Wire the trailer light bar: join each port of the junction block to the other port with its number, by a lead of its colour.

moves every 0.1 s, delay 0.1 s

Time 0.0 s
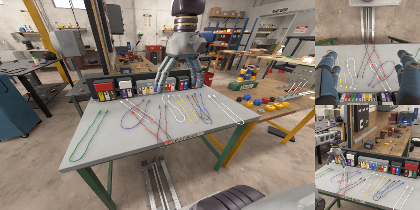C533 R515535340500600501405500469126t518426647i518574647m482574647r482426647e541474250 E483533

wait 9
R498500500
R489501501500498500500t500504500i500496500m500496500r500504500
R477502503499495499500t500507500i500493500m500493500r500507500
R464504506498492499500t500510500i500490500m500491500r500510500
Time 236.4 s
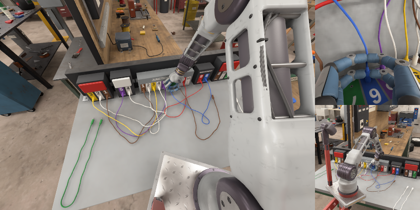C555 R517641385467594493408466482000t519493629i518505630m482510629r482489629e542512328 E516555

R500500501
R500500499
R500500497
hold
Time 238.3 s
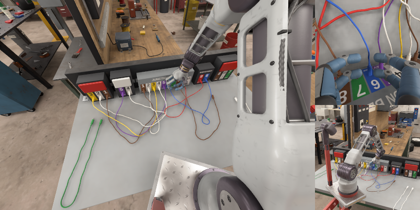C555 R523632382467594494407467483023t518481630i518520631m482519631r482481631e546505322 E516555

R528488493500504496500
R532492492500504495500
R536494493500505495500
R540497494500506495500
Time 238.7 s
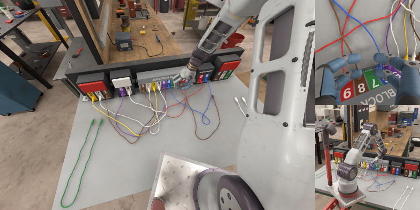C555 R534629380472596496405471487023t518481630i518520631m482519631r482481631e550501319 E516555

R545497497500506494500
R548499498500506493500
R551500500501507492500
R553500501501507492500
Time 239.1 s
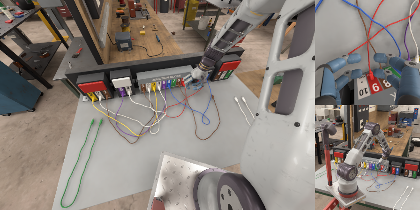C555 R556628379481598499402481497023t518481630i518520631m482519631r482481631e559499315 E516555

R554502501500507492500
R555505501500508492500
R553508500501508492500
R551509499501507493500
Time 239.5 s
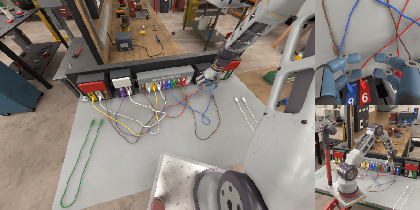C555 R575629379490599501401490507023t518481630i518520631m482519631r482481631e565499315 E516555

R544511499500506494500
R537511499500505494500
R527510499500504495500
R520507499501503496500
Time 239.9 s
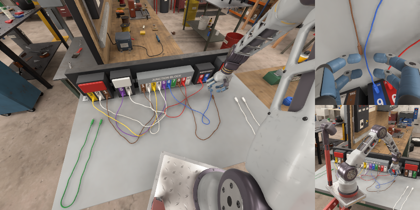C555 R594634379499600502401498515023t518481630i518520631m482519631r482481631e574504316 E516555

R511504499
R504502499
hold
hold
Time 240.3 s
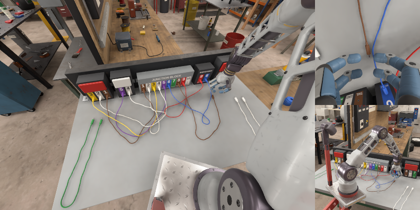C555 R597635379501600503401500516023t518481630i518520631m482519631r482481631e575504316 E516555

hold
R500505493500494500500
R501510486499487500500
R501514481499482500500
R501515481500481500500
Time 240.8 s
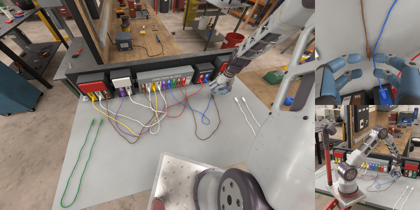C555 R597637376500600502400500508023t518481630i518520631m482519631r482481631e576504316 E516555

R501516484500482501500
R501517488500484501500
R500517493500488500500
R500516497500492500500
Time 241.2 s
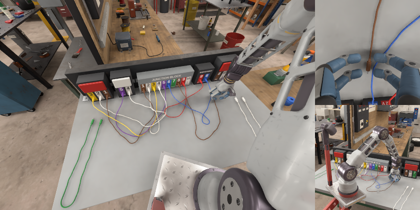C555 R598644369499600502402499481023t518481630i518520631m482519631r482481631e579506317 E516555

R500514499
R500512500
R500508500
R500507500
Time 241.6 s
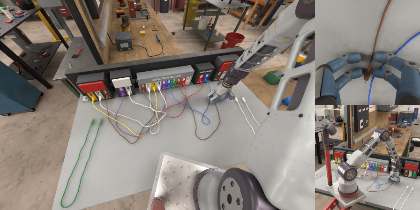C555 R598649369499600502403499476023t518481630i518520631m482519631r482481631e579509319 E516555

hold
hold
hold
Rt500503500i500497500m500497501r500504500
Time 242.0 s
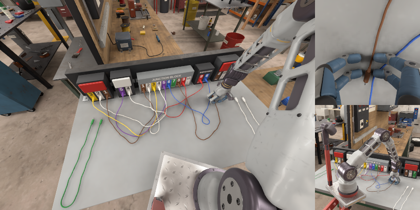C555 R598651369499600502403499476023t518481630i518520631m482519630r482481631e580510320 E516555

Rt500504500i500495500m500496501r500505500
Rt500504500i500495500r500505500
R501502500t500503500i500495500m500501500r500505499
Rt500503500i500495500r500505500
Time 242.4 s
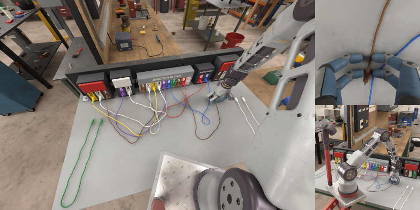C555 R597651369499600502403499476014t518485630i518515631m482518630r482486631e580510320 E516555

Rt500503500i500495500r500505500
Rt500503500i500495500m500501501r500505500
Rt500503500i500495500r500505500
Rt500504500i500495500m500501501r500500499
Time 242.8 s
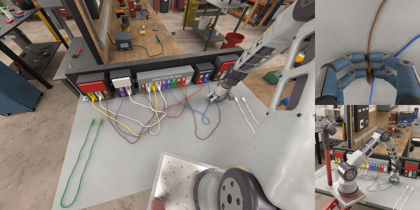C555 R598651369499600502403499476006t518488631i518510631m482519629r482490631e580510320 E516555

Ri500495500r500499500
Rt500504500i500495500
Rt500504500i500494500
Rt500505499i500497499
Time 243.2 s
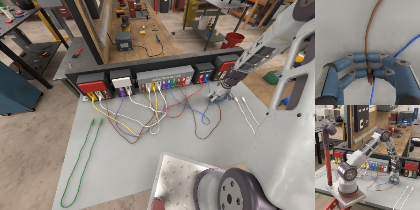C555 R598651369499600502403499476000t518491631i518507631m482520630r482490631e580510320 E516555

Rt500504497i500493496m500495499r500507497
Rt500511492i500482487m500483492r500518489
Rt500517486i500473477m500474484r500526480
R500498500t500519484i500471474m500474482r500525479
